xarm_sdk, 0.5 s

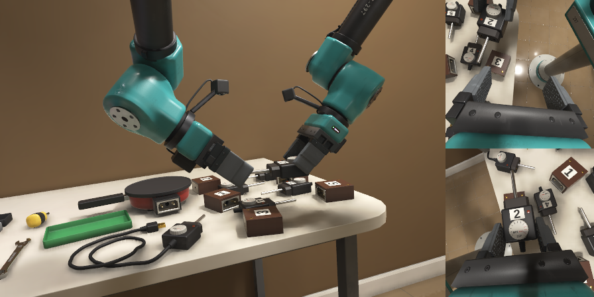R 535 -143 128, 41 56 -72, 81 -59 0, 55. L 548 29 151, -34 -66 -66, -87 48 -3, 94. Camera 152 397 267, 74 -66 -15, -67 -74 -10
right.set_servo_cartesian([534.6, -143.3, 127.8, -179.9, -44.1, 53.6])
right.set_gripper_position(493)
left.set_servo_cartesian([547.5, 29.3, 151.2, -177.3, -48.3, -120.9])
left.set_gripper_position(848)

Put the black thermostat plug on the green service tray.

right.set_servo_cartesian([631.6, -67.4, 126.5, -180.6, -44.4, 56.8])
right.set_gripper_position(389)
left.set_servo_cartesian([513.4, 129.7, 207.1, -174.7, -51.5, -110.7])
